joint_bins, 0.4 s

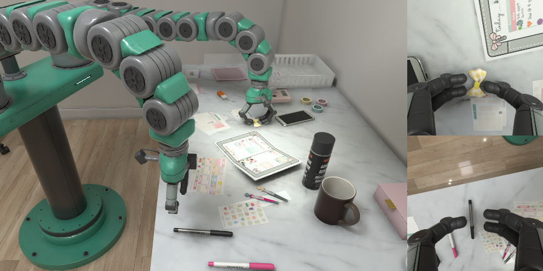R joints 2 23 4 5 -3 30 -116, 809 -313 844, 0 0 -100, -29 96 0, 26, tips 0 -22 130, 12 21 131, -12 21 130. L joints 10 30 -7 -2 1 32 37, 868 213 754, 5 -2 -100, -83 -55 -3, 26, tips 0 22 129, 12 -21 131, -12 -21 131. Camera 1047 -738 1364, -31 76 -58, 92 38 1

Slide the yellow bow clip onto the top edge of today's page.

128 128 128 128 128 128 128 52 128 128 128 128 128 128 128 128 128 128 128 128 129 128 127 128 53 128 128 128 128 128 128 128 128 128
